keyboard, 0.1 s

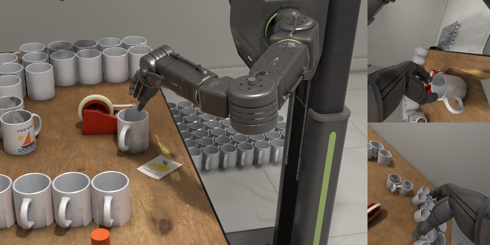R -269 502 1618, 0 100 0, -98 0 -22, 81, tips 13 -10 103, 18 89 104, 3 90 105, -11 90 102, -24 88 86. L -91 705 1386, -40 91 12, -12 8 -99, 29, tips 12 -18 104, 17 -59 105, 4 -59 105, -10 -60 102, -24 -47 92. Camera 1654, 1 48 88, 100 -2 0

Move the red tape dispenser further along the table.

L> a10 f1 w14 q2 l1 z28 thumb 0 5 0 index 0 -6 0 middle 0 -6 0 ring 0 -4 0 little 0 -5 -1
